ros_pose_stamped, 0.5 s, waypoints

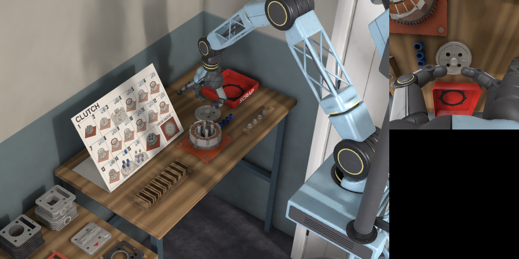R 751 -114 60, 3 1 -100, 100 4 3, 29, tips 0 -27 158, 30 124 158, 0 25 160, -30 125 156. Base. Camera -359 1367 1486, 48 -60 -65, -78 -63 1
pose: {position: {x: 0.7512, y: -0.1142, z: 0.0603}, orientation: {x: 0.692, y: 0.722, z: 0.015, w: 0.009}}
gripper: {position: 0.0287}
thumb: {thumb_x: 0.0000, thumb_y: -0.0270, thumb_z: 0.1581}
index: {index_x: 0.0303, index_y: 0.1241, index_z: 0.1576}
middle: {middle_x: 0.0000, middle_y: 0.0250, middle_z: 0.1602}
ring: {ring_x: -0.0303, ring_y: 0.1252, ring_z: 0.1564}
base: {forward: 0.0000, left: 0.0000, turn_left: 0.000}

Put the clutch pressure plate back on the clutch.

pose: {position: {x: 0.7543, y: -0.1165, z: 0.0087}, orientation: {x: 0.692, y: 0.722, z: 0.014, w: 0.013}}
gripper: {position: 0.0282}
thumb: {thumb_x: 0.0000, thumb_y: -0.0268, thumb_z: 0.1583}
index: {index_x: 0.0303, index_y: 0.1254, index_z: 0.1568}
middle: {middle_x: 0.0000, middle_y: 0.0252, middle_z: 0.1597}
ring: {ring_x: -0.0303, ring_y: 0.1246, ring_z: 0.1561}
